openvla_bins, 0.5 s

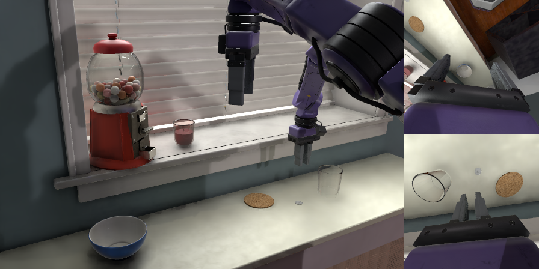R 329 87 1278, 0 95 32, -88 15 -45, 20. L 80 -84 782, 0 95 32, -29 31 -91, 94. Camera 1273, 0 -95 -32

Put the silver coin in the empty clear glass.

124 169 124 128 128 128 105 128 128 128 128 128 128 255
